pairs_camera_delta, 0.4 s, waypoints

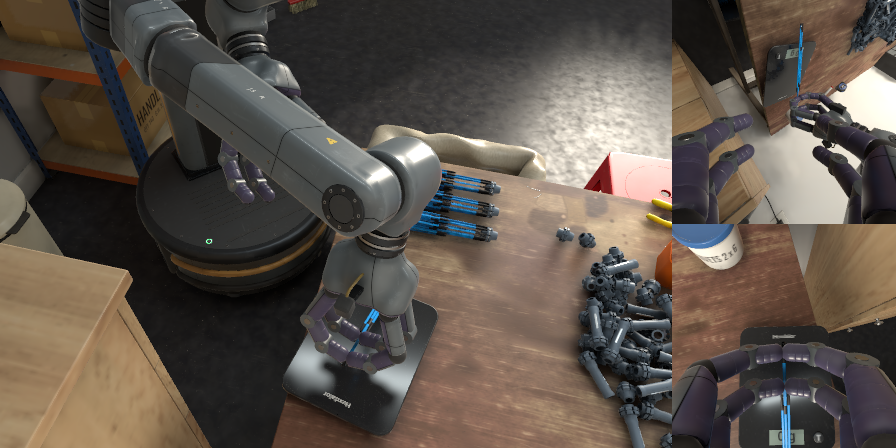R 21 172 723, -17 84 52, -90 -35 27, 0, tips 22 -9 155, 22 7 156, -22 10 156, -22 -9 155. L -77 -59 763, 25 97 -6, 78 -24 -58, 79, tips 22 49 176, 22 -49 176, -22 -49 176, -22 49 176. Camera 760, 1 -62 -78

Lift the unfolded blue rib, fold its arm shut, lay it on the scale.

R: position x=-4 y=+25 z=+20 rotation rx=-6.5 ry=-2.7 rz=+2.1 thumb thumb_x=+0 thumb_y=+1 thumb_z=+0 index index_x=+0 index_y=-2 index_z=-2 middle middle_x=+0 middle_y=-2 middle_z=-1 ring ring_x=+0 ring_y=+2 ring_z=-1 | L: position x=-1 y=-5 z=+0 rotation rx=+0.2 ry=+0.0 rz=-0.1 grip=-1 thumb thumb_x=+0 thumb_y=+0 thumb_z=+0 index index_x=+0 index_y=+0 index_z=+0 middle middle_x=+0 middle_y=+0 middle_z=+0 ring ring_x=+0 ring_y=+0 ring_z=+0
